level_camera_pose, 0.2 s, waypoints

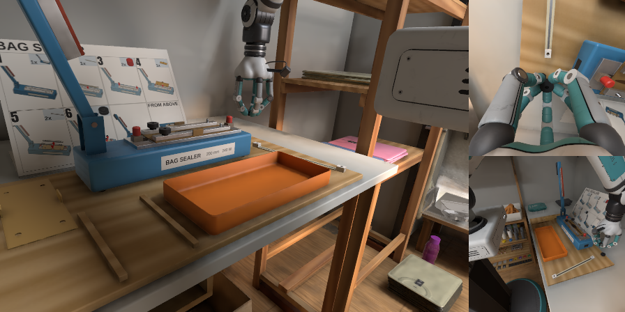R 55 151 828, 0 100 0, -100 0 -1, 19, tips 0 -18 145, 17 -6 146, 10 14 145, -9 14 145, -16 -5 145. Base. Camera 264, 2 33 94, 100 -6 0
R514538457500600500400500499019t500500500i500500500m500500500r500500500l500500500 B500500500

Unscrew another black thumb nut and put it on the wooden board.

R520542462500600500411500545004t500508496i488504493m494489493r506490494l512504493
